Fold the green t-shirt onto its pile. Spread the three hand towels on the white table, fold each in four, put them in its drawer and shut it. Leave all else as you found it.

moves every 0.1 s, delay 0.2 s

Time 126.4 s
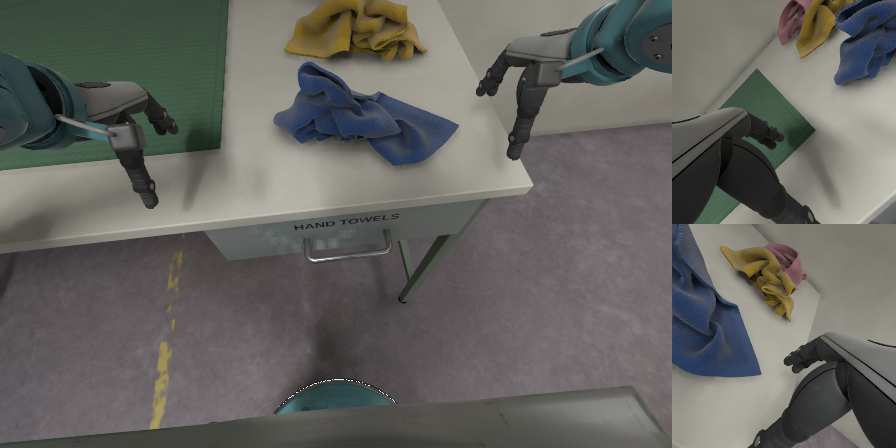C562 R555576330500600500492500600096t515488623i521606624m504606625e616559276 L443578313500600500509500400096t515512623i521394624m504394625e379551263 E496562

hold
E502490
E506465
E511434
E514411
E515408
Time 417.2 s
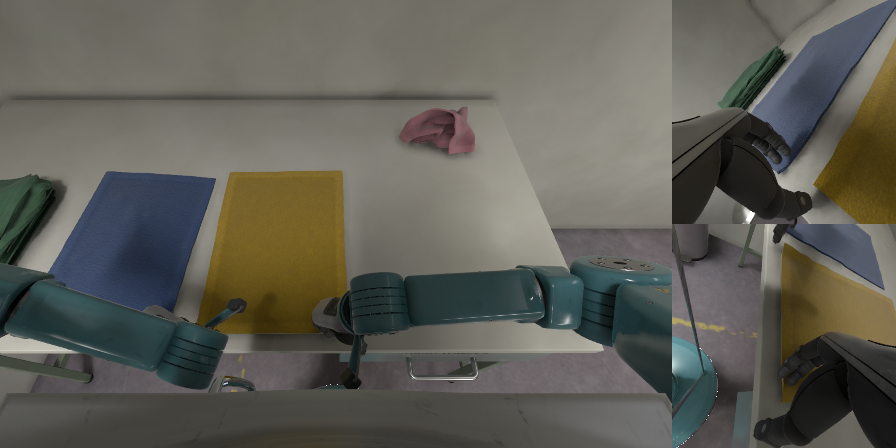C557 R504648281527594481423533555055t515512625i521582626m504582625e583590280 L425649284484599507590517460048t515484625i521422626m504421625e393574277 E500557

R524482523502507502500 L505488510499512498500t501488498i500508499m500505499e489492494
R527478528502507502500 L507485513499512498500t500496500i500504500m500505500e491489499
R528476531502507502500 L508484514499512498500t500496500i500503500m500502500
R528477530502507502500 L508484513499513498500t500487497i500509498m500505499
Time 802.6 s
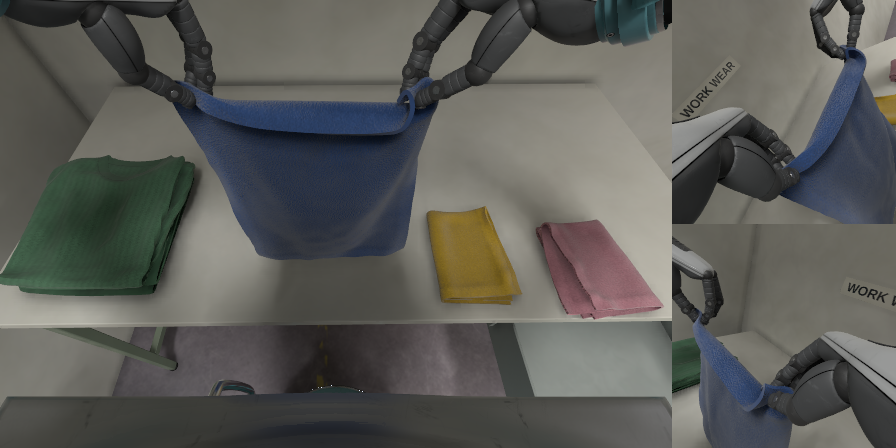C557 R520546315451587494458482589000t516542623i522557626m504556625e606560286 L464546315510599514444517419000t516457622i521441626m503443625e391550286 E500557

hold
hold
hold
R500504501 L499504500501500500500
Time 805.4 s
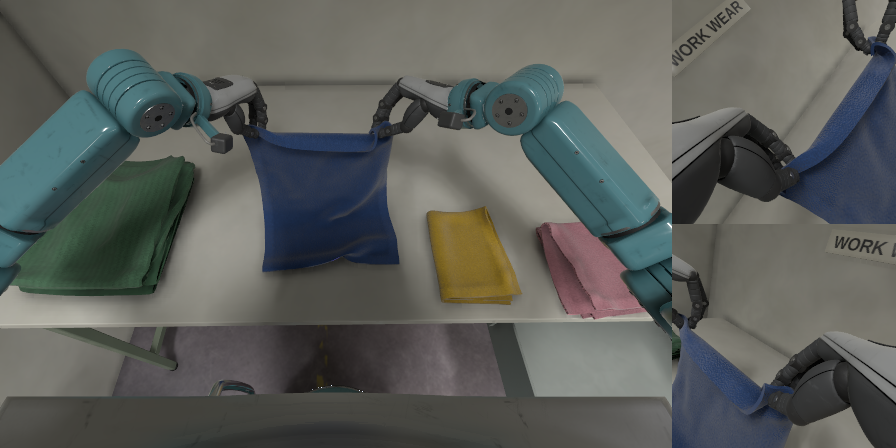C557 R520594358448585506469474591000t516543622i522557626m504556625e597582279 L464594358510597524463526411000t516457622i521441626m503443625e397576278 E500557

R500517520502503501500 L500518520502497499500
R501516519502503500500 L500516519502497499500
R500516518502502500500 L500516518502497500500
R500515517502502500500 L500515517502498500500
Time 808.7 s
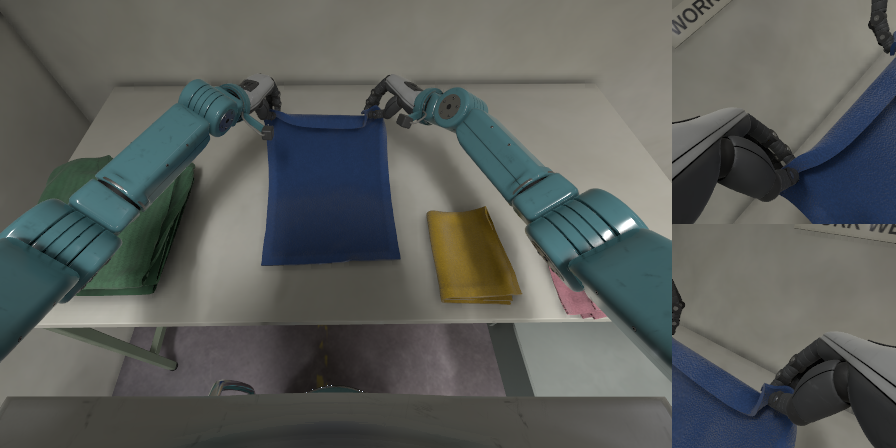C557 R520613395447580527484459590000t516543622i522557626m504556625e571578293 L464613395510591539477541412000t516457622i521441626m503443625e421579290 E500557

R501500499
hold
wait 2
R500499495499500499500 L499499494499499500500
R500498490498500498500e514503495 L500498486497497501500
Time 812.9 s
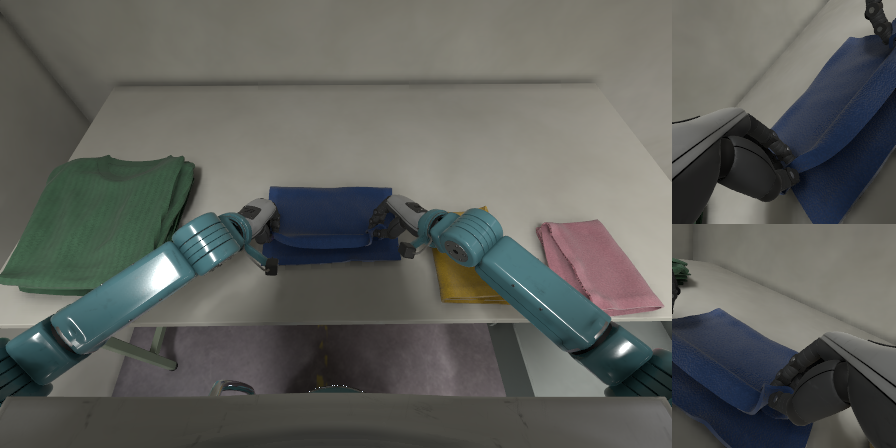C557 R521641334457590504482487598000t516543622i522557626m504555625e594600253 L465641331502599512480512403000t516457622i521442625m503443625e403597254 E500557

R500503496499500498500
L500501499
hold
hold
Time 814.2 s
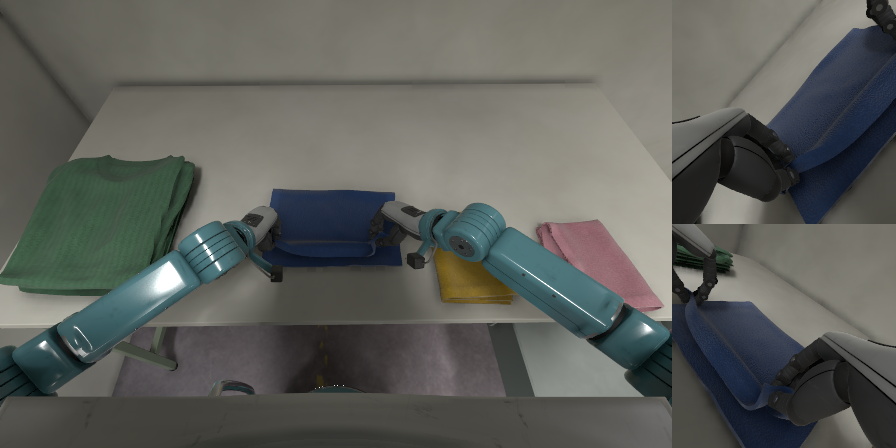C557 R522642330469595497457489590000t516543622i522557626m504555625e599595258 L466643328502599510483510402000t516457622i522442625m503443625e404599253 E500557

R501500497500487496500 L500500499500498500500
R502500498501487496500 L500500500500498500500e500500502
R502500498502487496500 L500500500
R502500497502488496500 L500501500500498501500
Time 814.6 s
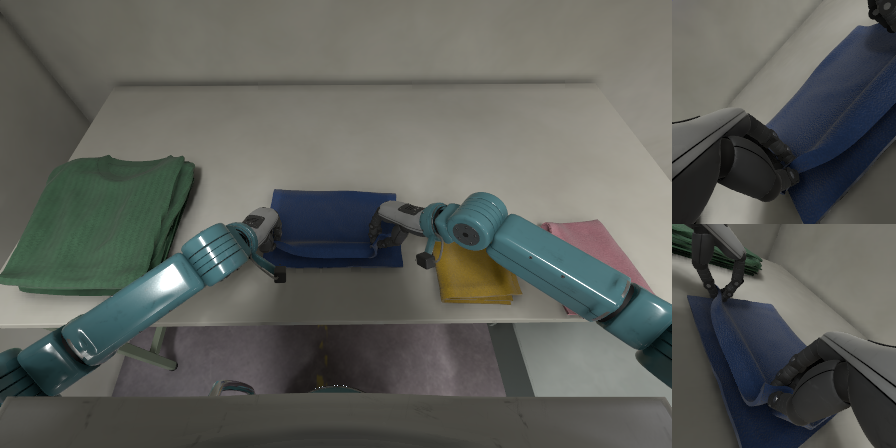C557 R523642329476597493441491580000t517543622i522557626m504555625e601591263 L466643328502599510486510402000t515457622i522442625m503443625e405600252 E500557

R502500497503488497500 L500501499500498500500
R502501497504487497500 L500501499501498500500
R502501498504487497500 L500500499501498500500
R503502498504487497500 L500500499500498500500
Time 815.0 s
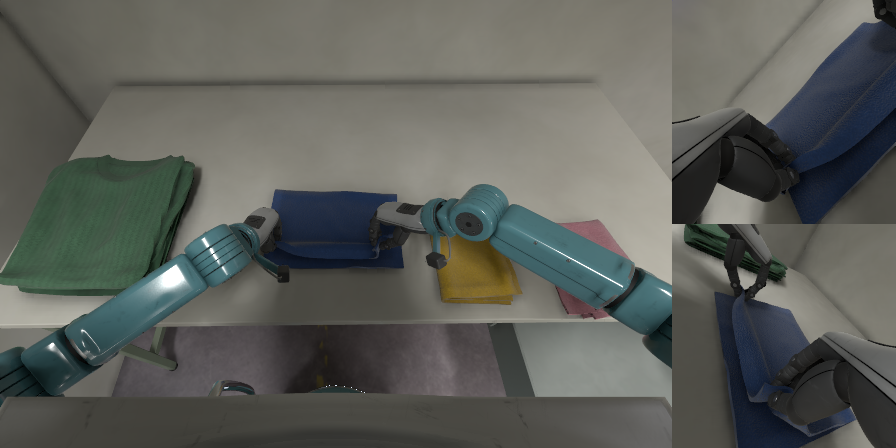C557 R523642327482598493427491568000t517543622i522557626m504555625e602587267 L466643328501599510488510401000t515457622i522442625m503443625e405600252 E500557

R503502498504487497500 L500500499500498500500
R502502497504487497500e502492507 L499500499500498500500
R502501497504487498500 L499501500501498500500
R503502498503487498500 L499501500501498501500
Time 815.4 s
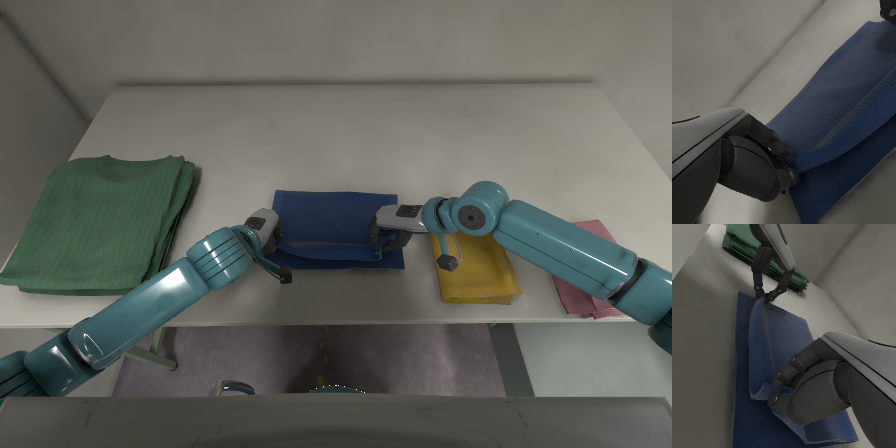C557 R524642326487599496415491552000t517543622i522557626m504555625e603585269 L467643327501599511491511401000t515457622i522442625m503443625e406600251 E500557

R503502498503488497500 L499501499500498501500
R502502498504488497500m501489495 L499500500500498500500
R502501499504488497500 L499500500500498500500
R501501499502492498500
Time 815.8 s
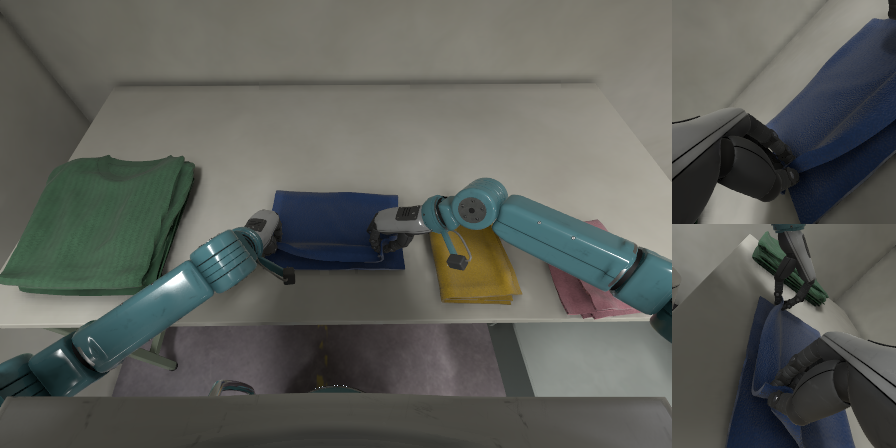C557 R525643326490599499408491537000t517543622i522557626m504555625e603583272 L467644327501599512493512401000t515457622i522442625m503443625e407601251 E500557

hold
Ri497477490
hold
R502501500
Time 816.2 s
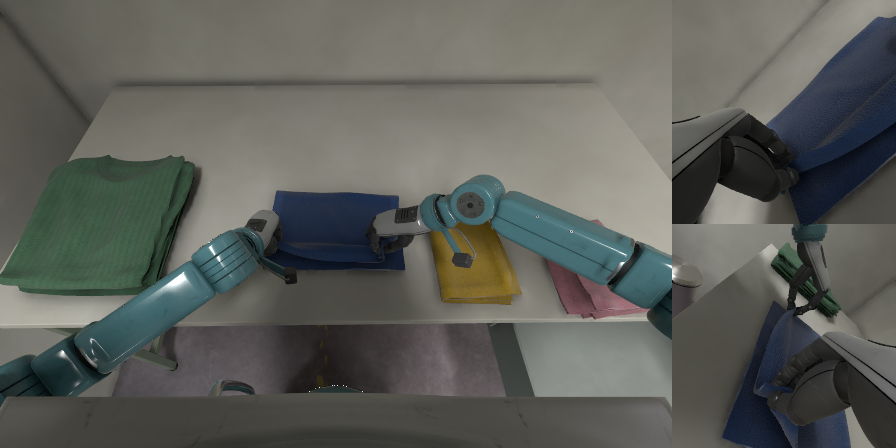C557 R525643325492600502403492524000t517543623i522557626m505555625e602582273 L467644327501599512495512401000t515457622i522442625m503443625e408601251 E500557

R502501500500500499500t500519492i496483493m499492496 L499500499t502482492i498517493m502509496
R503501500500500498500t498505498i497494497m499499498 L499500499498500500500t501497499i499507498m501503499
R503500499t498494501i498502499m499504499 L498500498497500501500t500507502i500500499m501499500
R504500499499500498500t499494501i500500499m500502499 L498500499497499501500t499509502i500499500m500498500
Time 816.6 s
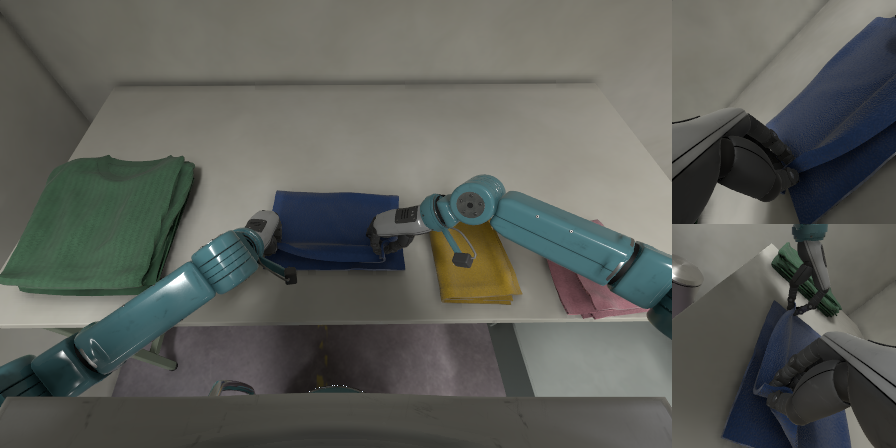C557 R525643325493600502403492524000t518542623i523556626m505555626e602582273 L467644327501599512495512401000t515457622i521442625m503443625e408602251 E500557

R503500500499500498500t499490501i500503499m501505500 L500500498497500500500t499510502i500497500m501497499
R502500500500500498500 L501500498497500500500i500498500
R501500499500500498500t500493501i499506500m501506501 L500499498497500500500t500505500i500496500m500496500
R502500499t500497500i500503500m500503500 L501499498497500500500t500500499i500499500m500499500
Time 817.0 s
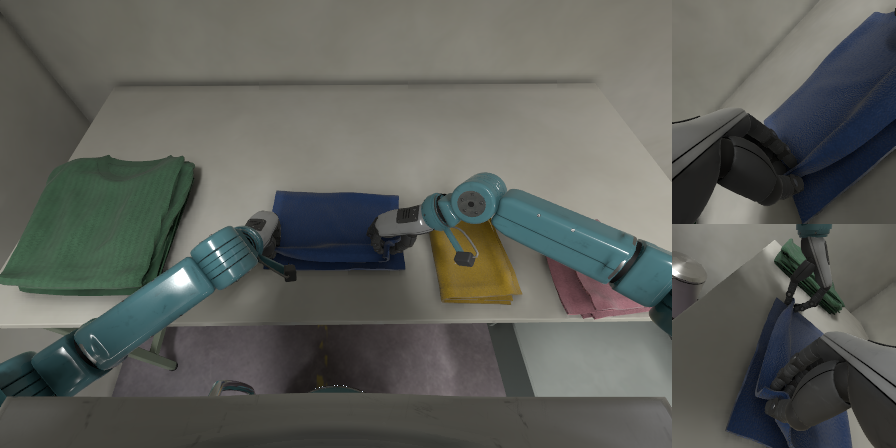C557 R526643325496600501403495524012t515533624i521560625m504560625e603582273 L466644326500600507495507400013t515467625i521440625m504440625e408601252 E500557

R502500500499500499500t500497500i500504500m500503500 L501499498497500500500t500503499i500495500m500496500
R502500500499500498500i500502500 Lt500501500i500498500m500498500
R501500499t500496500i500504500m500504500 L500500499498500500500t500505500i500495500m500495500
R501500499500500499500t500498500m500503500 L500500498497500500500t500503500i500498500m500497500
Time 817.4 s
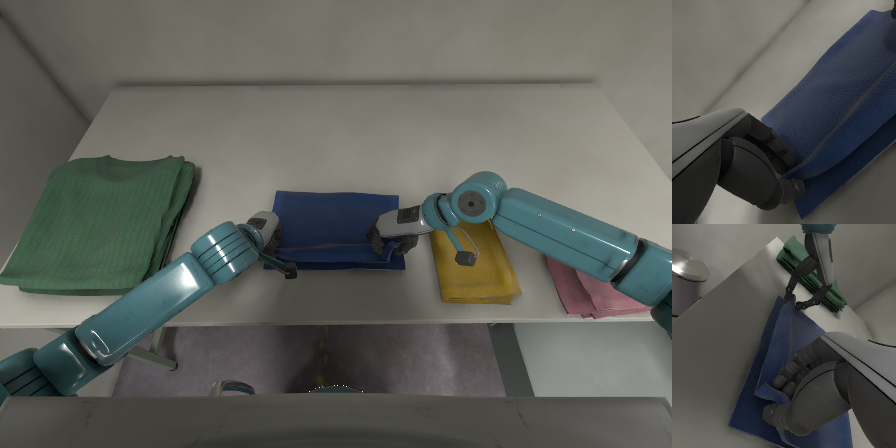C557 R527643325498600501403497524020t515529624i521564625m504564625e603581273 L467643325500600503495503400018t515470624i521437625m504437625e408601253 E500557

R502500499500500498500t500495500i500505500m500505500 L500500498497500500500t500505500i500495500m500495500
R502500500499500497500t500498500i500502500m500502500 L500500498497500500500t500502500i500498500m500498500
R502500500t500495500i500504500m500504500 L499500497t500505500i500494500m500495500
R502500499500500498500t501497500i500502500m500502500 L500500497498500501500t500502500i500498500m500498500
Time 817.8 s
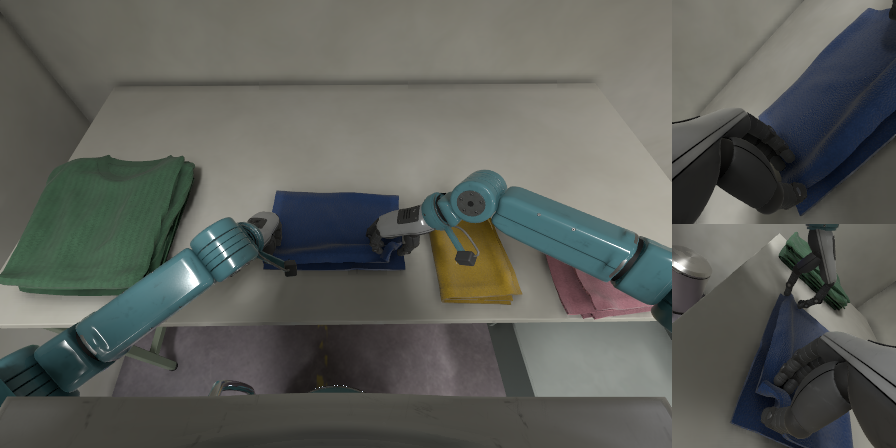C557 R528643325500600501403500524028t515526624i521569625m504569625e603581274 L467643324500600500495500400027t515474624i521433625m504432625e409601253 E500557

R503499499500500498500t501495500i500505500m500505500 L500500497497500501500t500506500i500494500m500494500
R502499499499500498500t500498500i500502500m500502500 L500499498497500500500t500502500i500498500m500498500
R502500500499500497500t500495500i500505500m500505500 L500499498498500500500t500506500i500495500m500495500
R502500500t500498500i500502500m500502500 L500499498498500500500t500502500i500499500m500498500
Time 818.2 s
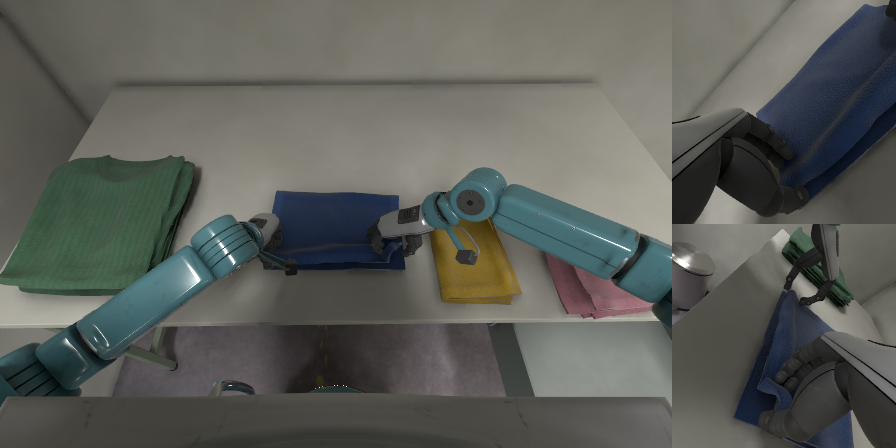C557 R529643324504600500403504524038t515520624i521573625m504574625e603581274 L467643323500600495495495400038t515479624i521427625m504427625e409601254 E500557

R502499499500500498500t500494500i500505500m500505500 L500500498497500500500t500506500i500495500m500494500
R503500499499500498500t500498500i500502500m500502500 L500500498497500500500t500502500i500498500m500498500
R503500499499500497500t500494500i500506500m500505500 L500500498498500500500t500506500i500494500m500495500
Ri500504500m500504500 L500499498498500500500
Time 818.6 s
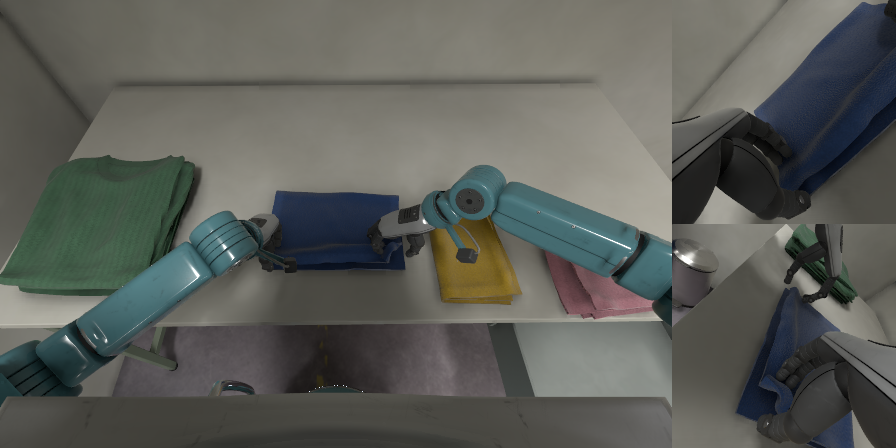C557 R530643324507600499403507524047t515516624i521578625m504578625e603580275 L467643322500600492495492400047t515484624i521423625m504422626e409601255 E500557

R501499500500500499500
L500500499
hold
hold
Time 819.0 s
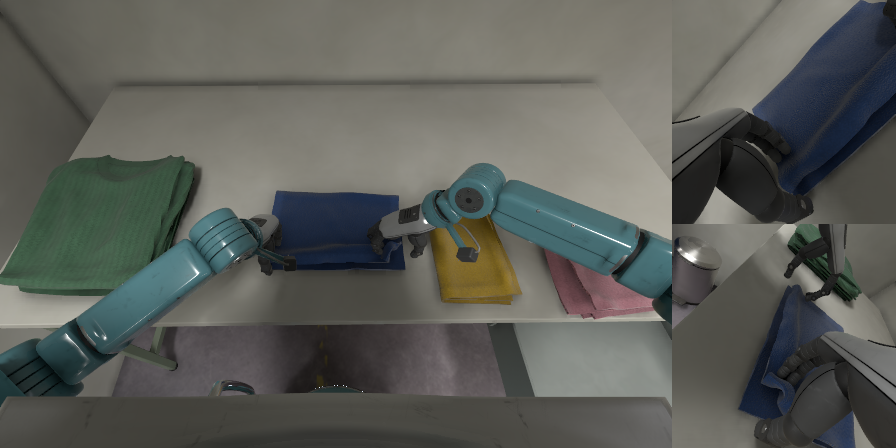C557 R531643324509600498403510524055t515512624i521582625m504582625e603580275 L467643321500599490495490401055t515488624i521418625m504418625e409601255 E500557

R500502499 L500503500
R500504499 L500505499
R500504498 L501506499
R500503497 L500505499
R502503497 L500503499
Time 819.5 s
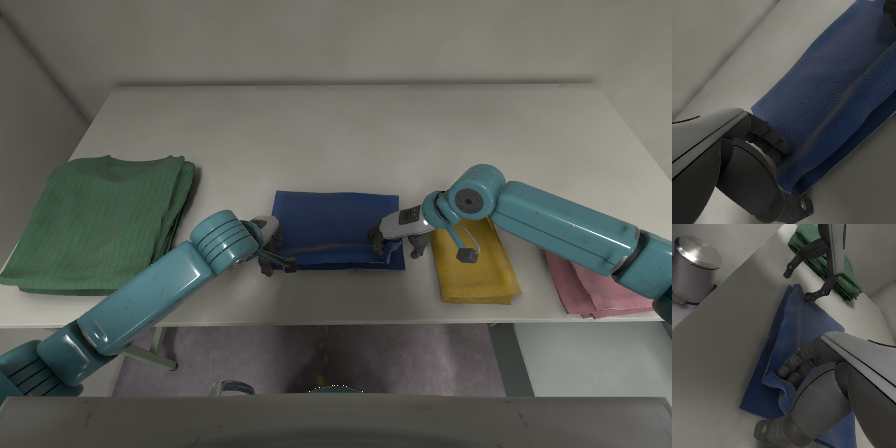C557 R531644324510600498403510524055t515512624i521582625m504582625e603580275 L467644321500599490496490401056t515488624i521418625m504418625e409601254 E500557

R504502496
R508501496
R512500496
R514500496 Lm500499500
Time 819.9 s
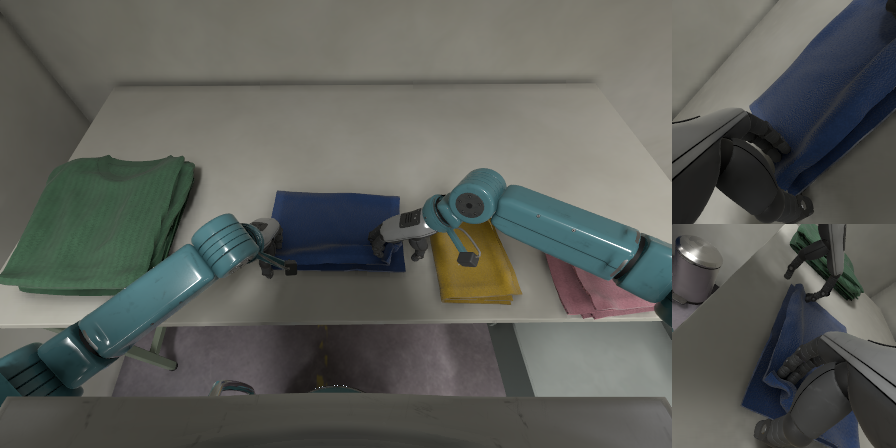C557 R532644323509600498403510524056t515512624i521582625m504583625e604580274 L467645320500599490495490401056t515488624i521418625m504418625e409601254 E500557

R514501496
R513501497m500497499
R511501497m499496499
R511501496 Li499500500
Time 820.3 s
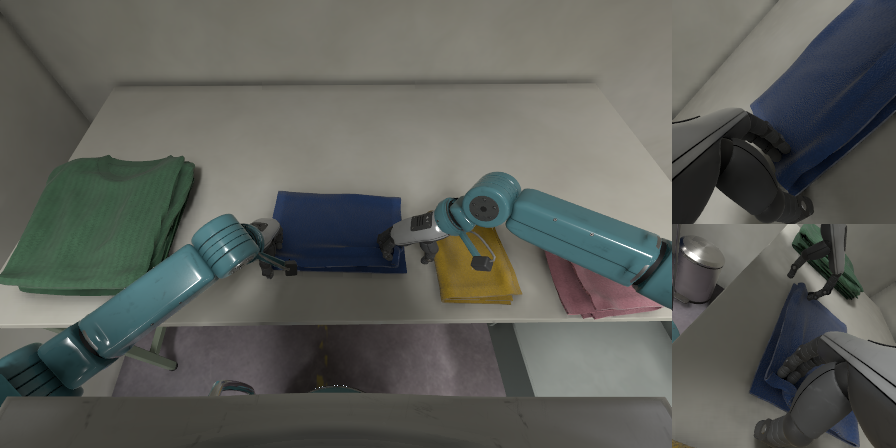C557 R537644321509600498403509524057t515512624i521582625m504585626e608579271 L467645320500599490495490401056t515489624i521418625m504418625e409601254 E500557

R511501496m499496500
R511501497m500496500
R510500498
R508499499m500498500
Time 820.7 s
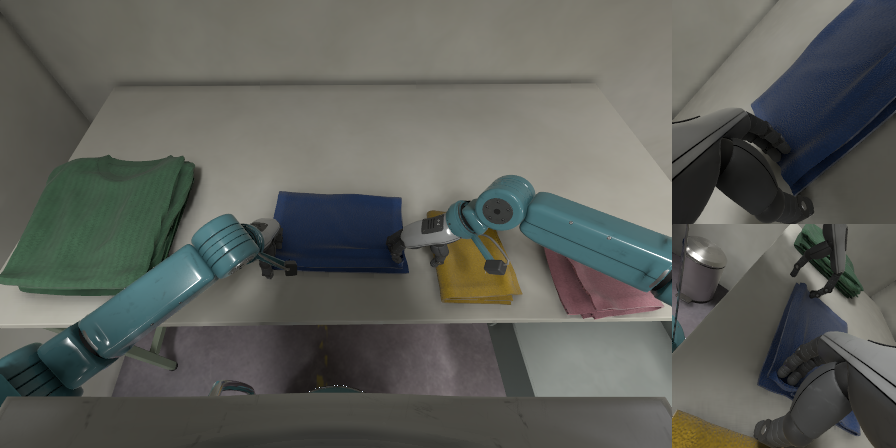C557 R541644320509600498403509524057t515511624i521582625m504584625e611577269 L467645320500599490495490401056t515489624i521418625m504417625e409601254 E500557

R505500499m501500500
R502500499m500502500 Lm499500500
Rm500502500
R500500500
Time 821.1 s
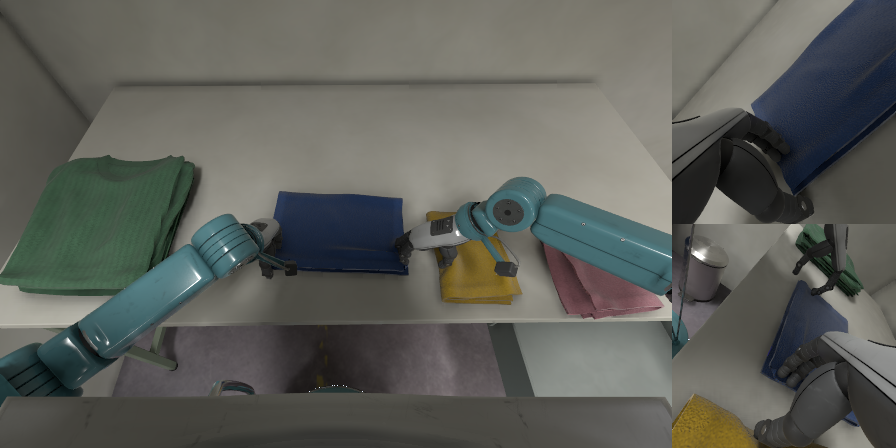C557 R545644319509600498403510524055t515511624i521582625m504580625e613576267 L467645320500599490495490401056t515489624i521418625m504417625e409601254 E500557

Li501499500
R500499500 L500499500i501500500m500501500
R500492500 L500493500501502500500
R499484500 L500486500502503500500t501499500
R499478500 L500481500502503500500i500501500
R498477499 L500479501502504500500
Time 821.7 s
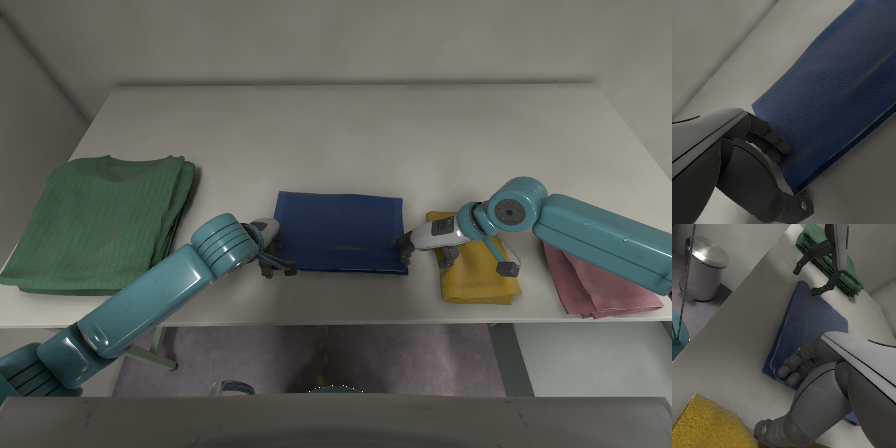C557 R545644318510600498403510524056t515511624i521582625m504582625e613576267 L467645320500599490495490401056t515489624i521418625m504418625e409601254 E500557

R498480500 L500481503502509499500t500495500i500503500m501502500
R497482500500499500500 L500484504502514499500t500499500i499500500m501500500e485488508
R494483501 L500486506502516499500t500496500i500503500m500502500e483486510
R493485501500499499500 L500486509502517498500t500501500i500501500m500501500e485487510
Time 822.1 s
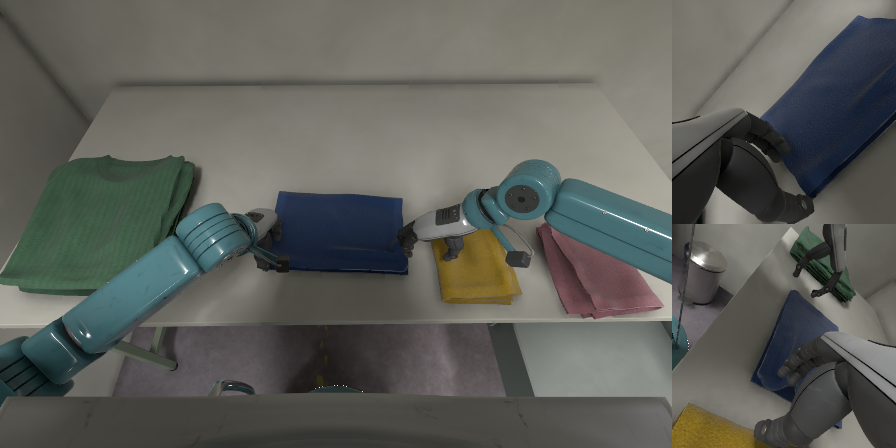C557 R544634318510600498403510524056t515511624i521582625m504582625e615573268 L467636321499600493486493401054t515487624i521419625m504419625e406599256 E500557

R491485501500498500500 L500487512502517498500e488488510
R490485501t500501500i500499500 L500487514503517498500t500501500e489487511
R489486502499499500500 L500488515502516499500
R489487502 L500489515502516499500t500499500i500501500
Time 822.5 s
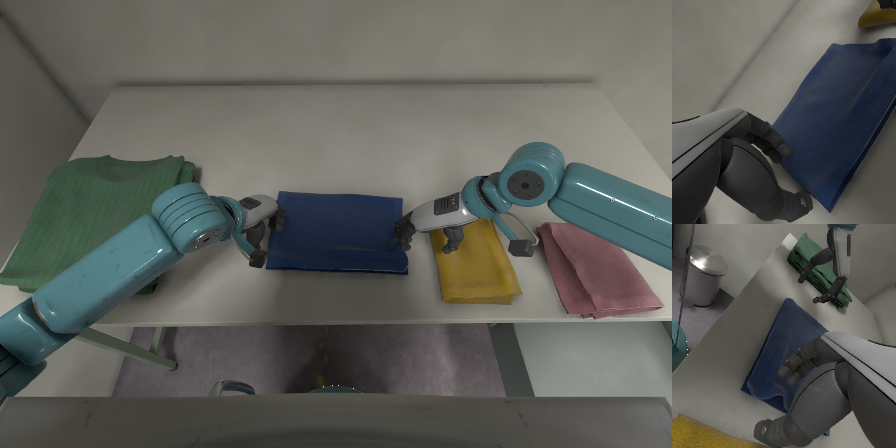C557 R541627319510599499403510522056t515511624i521582625m504582625e614571270 L467630325500600497463497407051t515486624i521421625m504420625e400593260 E500557

R489487502500499500500 L500489516502517498500m500501500
R489487501m500499500 L500489517502517498500
R488488501500499500500 L500490517503517499500m500501500
R489488502500498500500 L499491516503516499500
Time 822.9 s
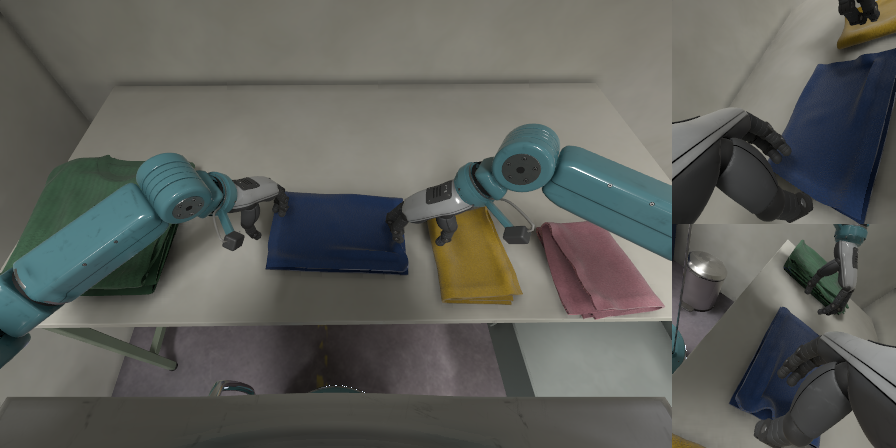C557 R537622319510599498403510521055t515512624i521582625m504582625e612570274 L467626330501600500444500417051t515486624i521421625m504420625e397588265 E500557

R490488501 L499491515502516498500t500499500m500501500
R491488501500499500500 L500491515501516498500t499500500
R491488501500499500500 L501492515501515498500t500496500i500503500m500502500
R490488501 L500492516501515498500t500499500i500501500m500501500
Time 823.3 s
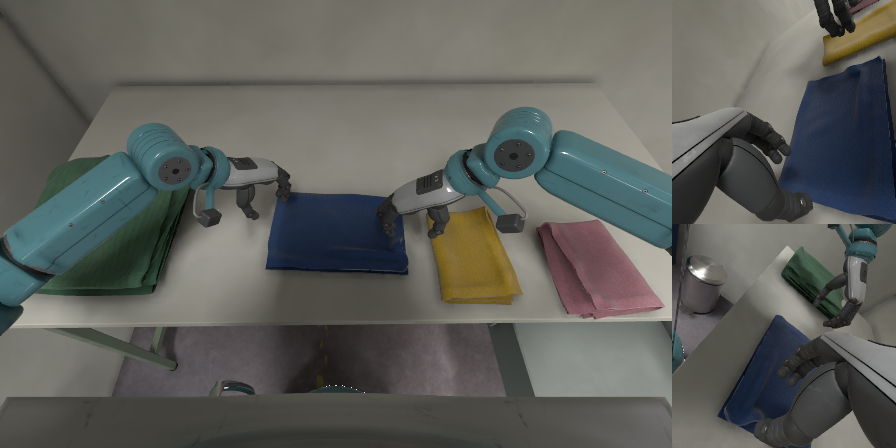C557 R533617320510599499402510519054t515512624i521582625m504581625e609570277 L467621337503600503425504434049t515485624i521421625m504421625e396583271 E500557

R490488501500499500500 L500492517501515498500
R490488501500499500500e494494509 L501492517501515498500
R490488501 L501493517501515498500
R490488501500499500500 L501493517501515498500i500501500
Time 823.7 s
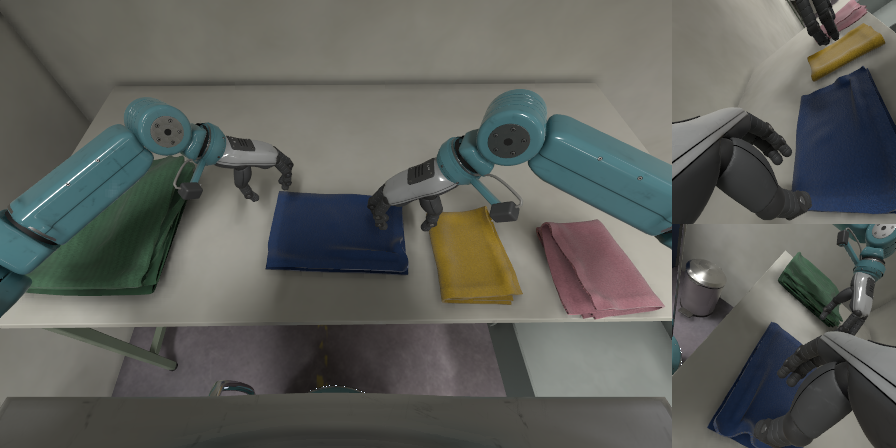C557 R528611320510599499402510517054t515512624i521582625m504581625e607569281 L467617345507600503411508455046t515484624i521423625m504423625e399579278 E500557

R491489500 L501493516501514498500
R492490500500498500500 L501494515501514499500
R493491501 L500495514501515499500t500499500m500501500
R493492501 L501495512500515498500t500499500
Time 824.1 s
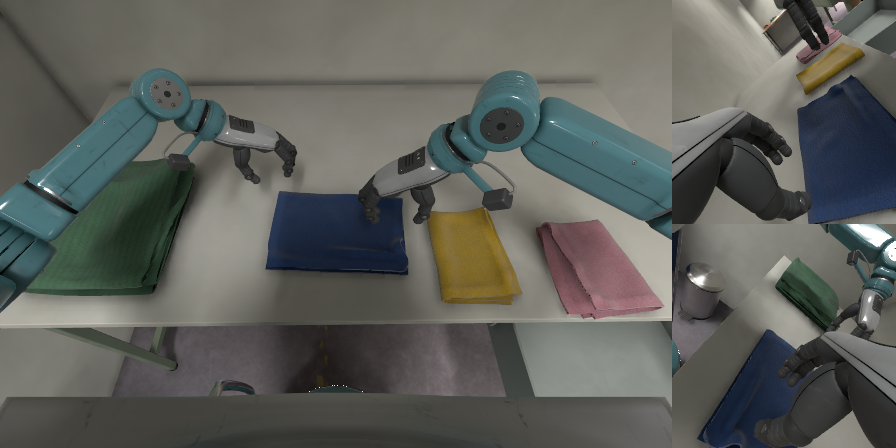C557 R524606320510599499402510516054t515512624i521582625m504581625e604567284 L468614352511599502404511475046t515484624i521423625m504423625e406576285 E500557

R494494500500499500500 L501496510500515498500
R496495500 L500497508501514499500
R498497500 L500498504501509499500
hold
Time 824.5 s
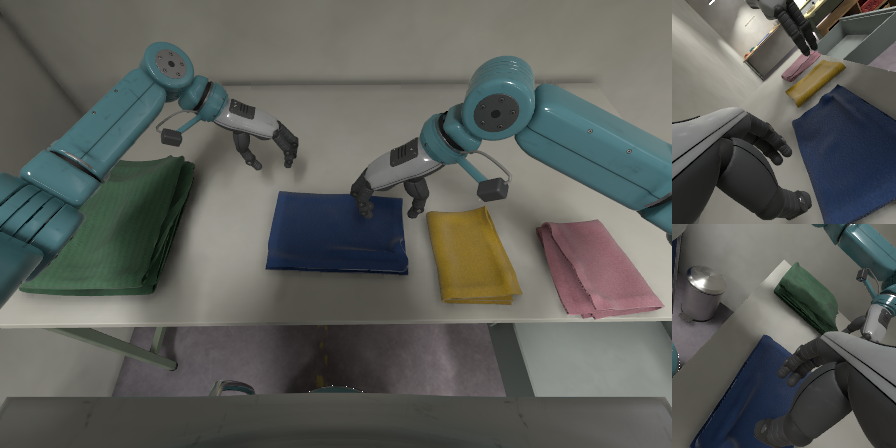C557 R521603321510599499402510514054t515512624i521582625m504581625e602566287 L468612357514599499401514497045t515483624i521423625m504423625e415570293 E500557

hold
hold
R500502500 L500503501
R500508501e499512500 L500509501e503512500
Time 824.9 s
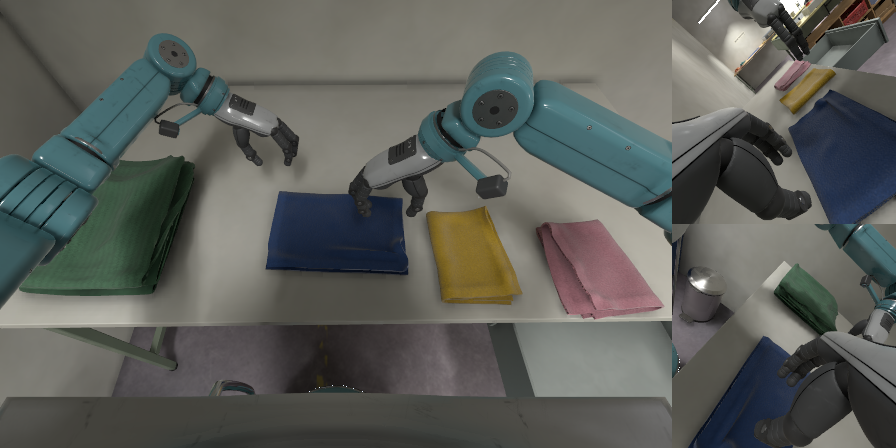C557 R521602321510599499402510514054t515512624i521582625m504581625e601565287 L468612358515599499401515505045t515483624i521423625m504423625e418568296 E500557

R500516501499500500500e498523501 L500516500e503525500
R500523500e498530501 L500523500e503532500
R500527501e499531500 L500528501e503532500
R500525500e500528501 L500525500e502530501
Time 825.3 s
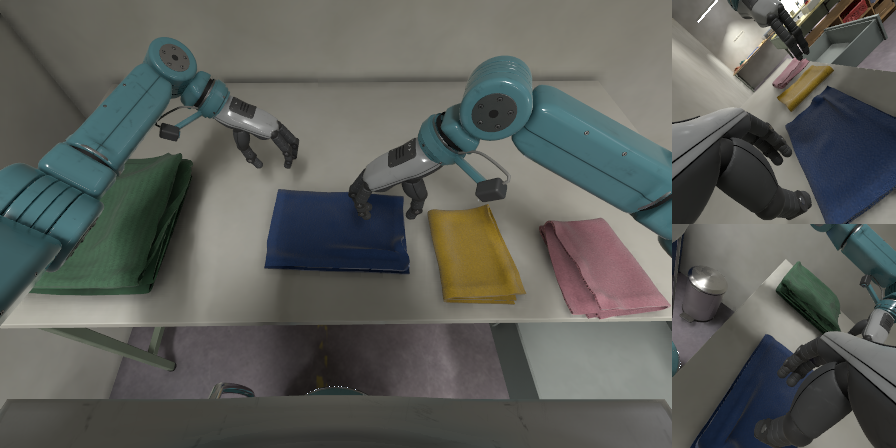C557 R521603320510599498402510514054t515512624i521582625m504581625e601566286 L468613357515599499401515505045t515483624i521423625m504423625e419569294 E500557

R500521500e500525502 L500521500e500528501
R500519500e501524503 L500519500e499526501
R500519500e501524503 L500520500e499527501
R500520500e501524503 L500520500e499527502
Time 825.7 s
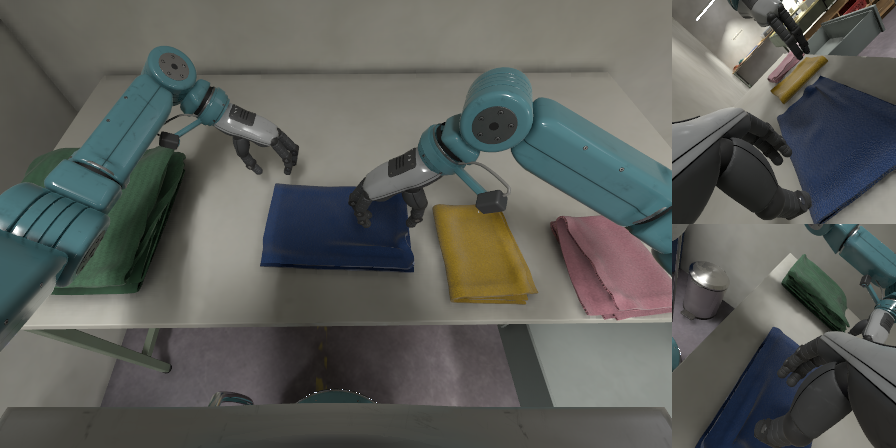C557 R521604317510599498402510514054t515512624i521582625m504581625e600570284 L468614354515599499401515505045t515483624i521423625m504423625e420573291 E500557

R500520500e501524503 L500519500e499527502
R500519500e501524504 L500518500e498527502
R500517500e501524505 L500516500e498527502
R500512500e500522506 L500512500e498525502
